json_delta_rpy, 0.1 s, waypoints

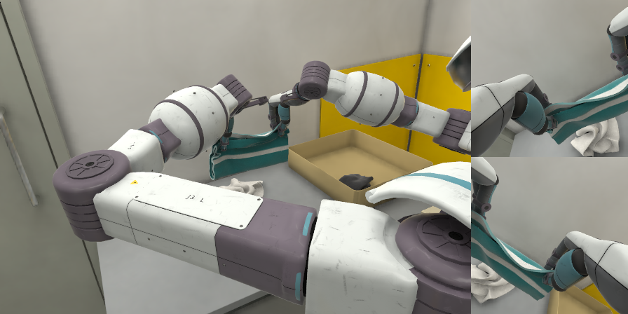R 871 -66 262, 21 2 -98, 98 4 21, 3, tips 21 43 154, 29 66 155, 6 67 154. L 868 151 270, 21 1 -98, -98 -5 -21, 3, tips 23 -40 155, 31 -62 155, 7 -64 154. Base. Camera -84 500 704, 83 -35 -44, -42 -90 -8

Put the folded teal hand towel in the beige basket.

{"right": {"position": {"x": 0.3, "y": -0.1, "z": -0.9}, "rotation": {"roll": -0.1, "pitch": 0.0, "yaw": 0.0}, "grip": 0.00, "thumb": {"thumb_x": 5.1, "thumb_y": 38.0, "thumb_z": -16.0}, "index": {"index_x": -0.2, "index_y": -22.8, "index_z": -10.9}, "middle": {"middle_x": 0.9, "middle_y": -10.8, "middle_z": -5.0}}, "left": {"position": {"x": -0.1, "y": 1.2, "z": 0.1}, "grip": 0.00, "thumb": {"thumb_x": 2.5, "thumb_y": -40.6, "thumb_z": -16.2}, "index": {"index_x": -3.4, "index_y": 23.7, "index_z": -10.8}, "middle": {"middle_x": 0.3, "middle_y": 11.1, "middle_z": -5.6}}, "base": {"forward": 1.4, "left": -18.5, "turn_left": 0.0}}
